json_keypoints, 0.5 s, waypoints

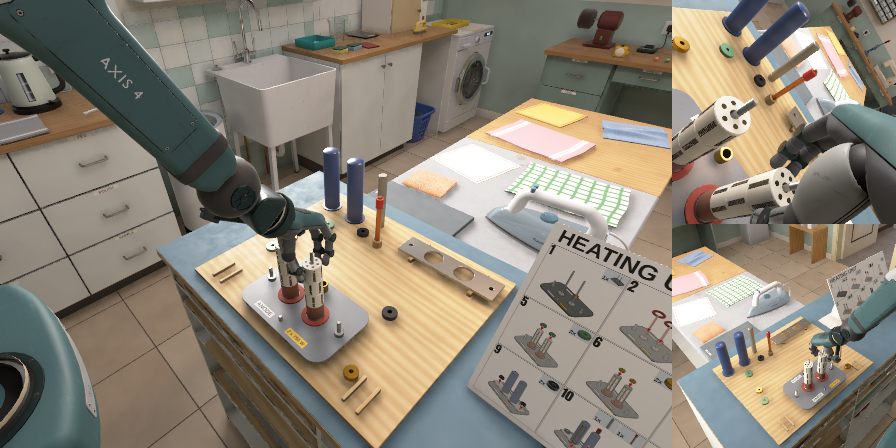R 493 -20 153, 3 -17 -98, 99 17 0, 39, tips 15 19 124, 24 73 126, 6 73 125. Base. Camera 204 -392 592, 55 58 -60, 72 -69 -2
{"arm": {"points": [489.8, 0.0, 271.6, 464.6, -25.3, 153.4, 522.3, -15.6, 153.5], "thumb": [15.1, 19.3, 124.5], "index": [23.8, 73.0, 125.8], "middle": [6.3, 72.7, 125.1]}, "base": [0.0, 0.0, 0.000]}

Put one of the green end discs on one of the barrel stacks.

{"arm": {"points": [488.4, 21.5, 304.3, 461.9, -3.9, 186.0, 522.0, 8.4, 185.8], "thumb": [15.1, 18.1, 124.4], "index": [23.7, 75.2, 125.8], "middle": [6.3, 74.4, 125.0]}}
